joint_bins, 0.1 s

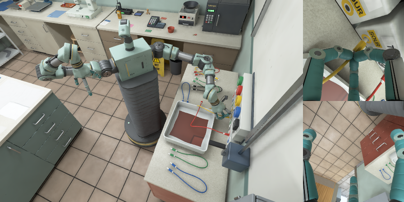R joints 167 69 -111 123 -106 158 118, 218 -346 440, 0 0 -100, 57 82 0, 142, tips 0 -82 147, 71 41 147, -71 41 147. L joints 78 50 -86 84 73 -90 -73, 648 436 104, 46 39 -80, 62 51 60, 3, tips 0 10 129, 10 -4 133, -7 -3 133. Torso joints 434. Base. Camera 1023 -222 1132, -58 19 -79, 41 91 -8

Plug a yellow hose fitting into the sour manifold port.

128 128 128 128 128 128 128 255 128 128 128 128 128 128 128 128 128 126 129 127 131 119 130 132 0 128 127 127 127 129 127 129 129 127 128 128 128 128
